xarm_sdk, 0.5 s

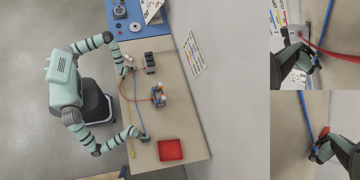R 529 -483 10, 2 -64 -77, 100 2 0, 5, tips 15 26 90, 15 50 92, 6 37 58. L 535 198 11, 3 63 -78, -100 4 0, 5, tips 15 -26 90, 16 -50 92, 5 -36 58. Base. Camera 445 -431 1227, 6 31 -95, 98 -18 0
right.set_servo_cartesian([529.0, -483.4, 10.2, 179.7, 40.0, 91.1])
right.set_gripper_position(53)
right.move_thumb(14.9, 25.7, 90.1)
right.move_index(15.5, 50.0, 91.5)
right.move_middle(5.5, 36.7, 57.8)
left.set_servo_cartesian([535.1, 198.4, 11.2, -179.8, 39.0, -92.3])
left.set_gripper_position(49)
left.move_thumb(15.0, -25.8, 89.8)
left.move_index(15.6, -49.7, 91.6)
left.move_middle(5.5, -36.5, 57.9)
base.move(0.0, 0.0, 0.0)

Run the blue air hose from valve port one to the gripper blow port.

right.set_servo_cartesian([539.9, -444.6, 56.4, 178.5, 46.9, 107.6])
right.set_gripper_position(14)
right.move_thumb(14.7, 27.7, 88.9)
right.move_index(15.6, 46.4, 89.6)
right.move_middle(5.5, 36.6, 56.2)
left.set_servo_cartesian([544.8, 205.5, 56.1, -178.4, 45.9, -108.4])
left.set_gripper_position(0)
left.move_thumb(15.5, -30.6, 87.9)
left.move_index(16.5, -44.1, 89.0)
left.move_middle(5.5, -36.5, 54.7)
base.move(0.1, 0.0, 0.0)
